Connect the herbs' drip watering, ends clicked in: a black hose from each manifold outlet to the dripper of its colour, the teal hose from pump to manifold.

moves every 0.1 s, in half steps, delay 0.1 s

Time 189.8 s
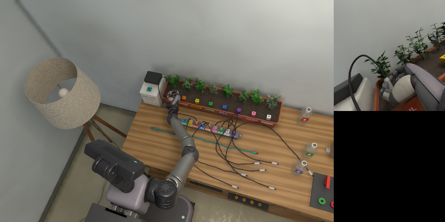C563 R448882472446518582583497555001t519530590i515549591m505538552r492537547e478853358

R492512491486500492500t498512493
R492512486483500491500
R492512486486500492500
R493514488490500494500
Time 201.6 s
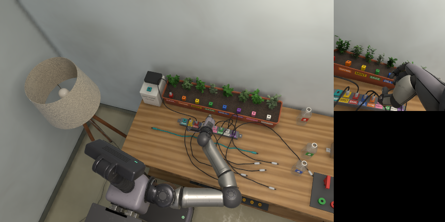C563 R500857404476589539562483577015t514520591i514559591m506536563r492534555e521816299

R570480401471486462500
R572484398471486462500
R574504397471486462500
R574524397473486462500e468526414
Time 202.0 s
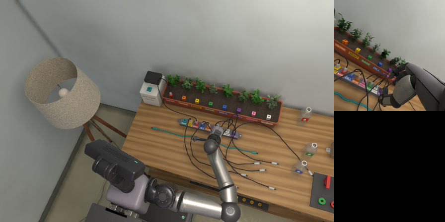C563 R512856387493597523552484584015t514520591i514559591m506536563r492534555e519820285

R571544400473486462500
R568560402473486462500
R563574410472486463500
R561584414472488463500
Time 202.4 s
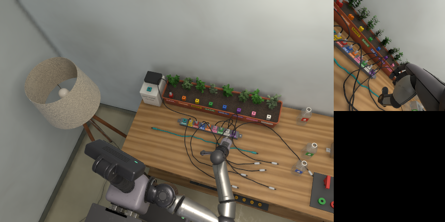C563 R525863369513599508542487590015t514520591i514559591m506536563r492534555e513824271

R556594421473488462500
R553604428473488462500
R546612436474488464500
R539616445475488466500
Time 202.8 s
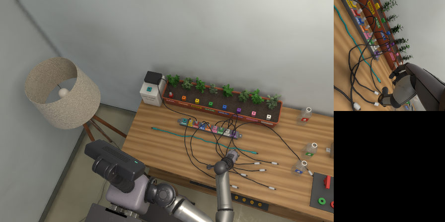C563 R535879356533594495534493594015t514520591i514559591m506536563r492534555e508825263

R533614457479490473500
R528606469486492480500
R526592480491496489500
R523576489
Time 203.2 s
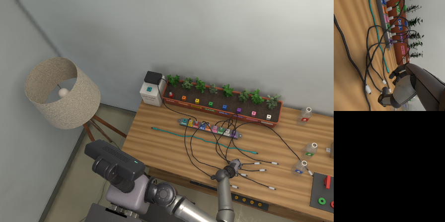C563 R542898348547587487528499596015t514520591i514559591m506536563r492534555e509825265

R515550494
R506526499
hold
R499502503
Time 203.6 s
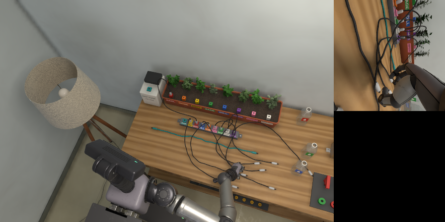C563 R544906347548586486528500596015t514520591i514559591m506536563r492534555e512825269

hold
hold
R498498501
hold
R503506498t500501499i500498499
